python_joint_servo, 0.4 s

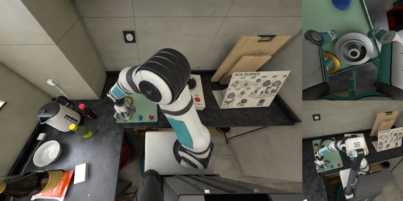R joints -54 27 115 -3 38 -42, 349 383 45, 3 -1 -100, -15 99 -2, 114, tips 0 -65 146, 62 -20 146, 38 53 147, -39 52 147, -62 -20 146. Torso joints 587. Base. Camera 10 188 759, 53 -1 -85, -1 -100 0
arm.servo_j([-0.939, 0.472, 2.003, -0.049, 0.658, -0.741])
arm.gripper.move(0.114)
arm.move_thumb(0.000, -0.065, 0.146)
arm.move_index(0.062, -0.020, 0.146)
arm.move_middle(0.038, 0.053, 0.147)
arm.move_ring(-0.039, 0.052, 0.147)
arm.move_little(-0.062, -0.020, 0.146)
torso.move(0.587)
base.move(0.000, 0.000, 0.000)

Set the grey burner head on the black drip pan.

arm.servo_j([-0.940, 0.519, 1.995, -0.054, 0.625, -0.807])
arm.gripper.move(0.115)
arm.move_index(0.062, -0.021, 0.146)
arm.move_ring(-0.039, 0.053, 0.147)
arm.move_little(-0.063, -0.021, 0.146)
